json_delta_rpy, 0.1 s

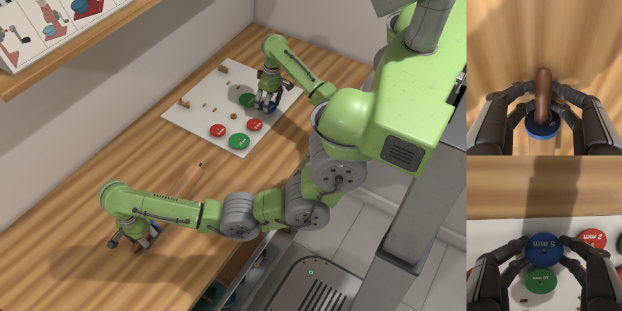R 502 -292 48, 0 3 -100, 1 100 3, 46, tips 20 -31 146, 18 31 146, -18 31 146, -18 -31 146. L 522 386 23, 1 -18 -98, 100 -1 1, 20, tips 18 16 146, 18 -20 145, -18 -19 146, -18 15 146. Base. Camera -80 832 1171, 36 -56 -74, -83 -55 1

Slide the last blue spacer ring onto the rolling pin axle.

{"right": {"position": {"x": 2.9, "y": 20.0, "z": 8.7}, "rotation": {"roll": 3.4, "pitch": 0.6, "yaw": -0.8}, "grip": 0.24}, "left": {"grip": 0.04}}
